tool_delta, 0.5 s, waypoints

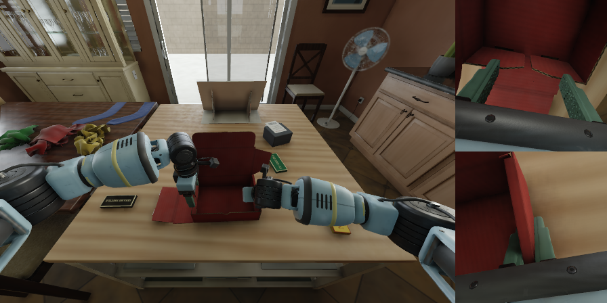R 106 536 337, -2 85 52, 100 0 4, 9. L -122 477 306, 1 100 -2, 2 -2 -100, 79. Base. Head 0 42. Camera 558, 0 67 74, 100 0 0

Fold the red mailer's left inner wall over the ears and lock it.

R491502506500502501499 L464504469500501464425 B500500500 E499500
